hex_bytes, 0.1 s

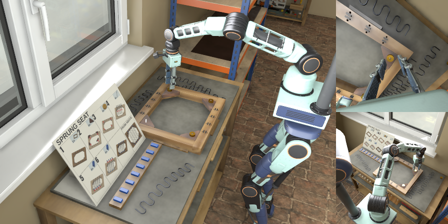R 61 966 1533, 0 100 1, -43 -1 90, 42. Base. Camera 1070, 3 60 80, 100 -5 0

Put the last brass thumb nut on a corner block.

7658BD7CE7CE7E7617B18800800800
